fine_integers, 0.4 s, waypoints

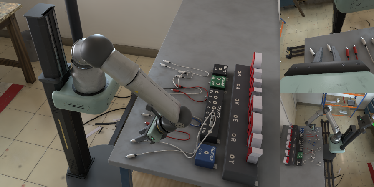R 335 -202 877, -70 7 -71, 10 99 0, 30. Base. Camera 589 -947 1764, -24 72 -65, 96 28 -4
33501,-20224,87654,-1190,-23556,-499,2965,0,0,0

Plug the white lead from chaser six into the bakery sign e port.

33022,-19781,87184,152,-23577,46,2065,0,22,0
